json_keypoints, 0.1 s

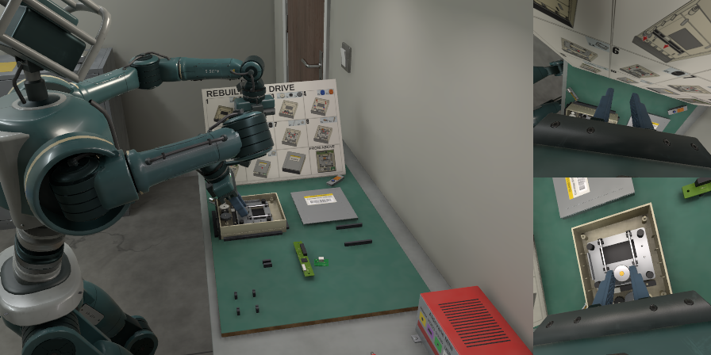R 451 -7 57, 43 -10 -90, -35 -93 -7, 27. L 597 181 159, 0 0 -100, 97 -26 0, 30. Base. Camera -37 -1064 762, 42 78 -47, 87 -49 -3
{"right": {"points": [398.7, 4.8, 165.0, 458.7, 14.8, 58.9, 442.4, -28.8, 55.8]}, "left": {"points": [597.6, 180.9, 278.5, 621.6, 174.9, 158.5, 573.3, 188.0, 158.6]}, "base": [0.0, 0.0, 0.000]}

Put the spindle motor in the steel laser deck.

{"right": {"points": [400.2, 12.1, 161.9, 457.6, 13.3, 54.6, 443.6, -24.1, 54.2]}, "left": {"points": [597.6, 180.8, 278.7, 621.7, 174.8, 158.6, 573.4, 187.9, 158.7]}}
